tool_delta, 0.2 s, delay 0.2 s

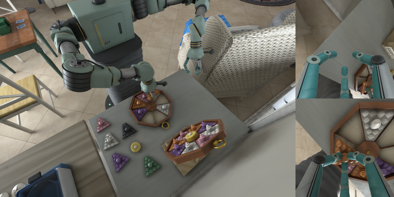R 0 688 468, 12 98 17, -59 21 -78, 16, tips 0 -16 146, 13 8 146, -14 8 146. L 272 629 583, 12 93 -36, 29 -38 -88, 46, tips 0 31 146, 27 -16 147, -27 -16 147. Base. Camera 763, -3 85 52, 100 3 0

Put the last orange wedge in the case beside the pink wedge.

R505490515500498486485t500518491i479487486m523486485 L500500500500500500499t500500500i499500500m500500500 B500500500
